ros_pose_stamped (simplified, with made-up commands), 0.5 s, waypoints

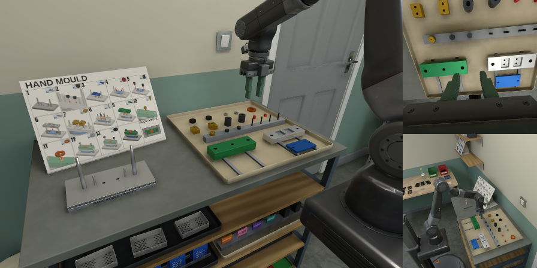R 550 8 206, -1 0 -100, 0 -100 0, 38. Base. Camera -113 575 499, 77 -42 -48, -46 -89 3
pose: {position: {x: 0.5502, y: 0.0080, z: 0.2057}, orientation: {x: 1.000, y: 0.000, z: -0.004, w: 0.001}}
gripper: {position: 0.0377}
base: {forward: 0.0000, left: 0.0000, turn_left: 0.000}

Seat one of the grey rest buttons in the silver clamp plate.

pose: {position: {x: 0.5858, y: 0.0575, z: 0.1931}, orientation: {x: 1.000, y: 0.004, z: 0.002, w: 0.000}}
base: {forward: -0.0001, left: 0.0000, turn_left: 0.000}
